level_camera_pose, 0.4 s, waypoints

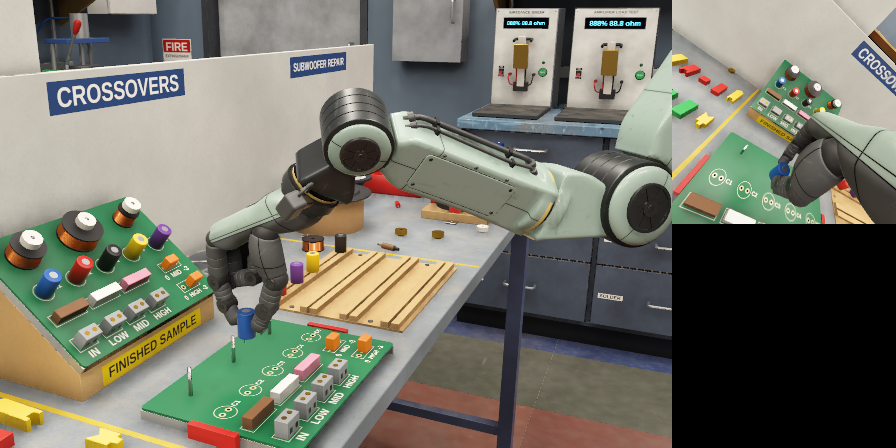R -105 333 763, -4 100 3, -85 -5 52, 7, tips 20 37 148, 21 73 150, 8 54 76, -13 52 67. Base. Camera 1279, 0 28 96, 100 0 0
R474583441496600503415495552007t500500500i500500500m500500500r500500500 B500500500

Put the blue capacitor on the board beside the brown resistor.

R470587422496600502414495552000t502513496i502487496
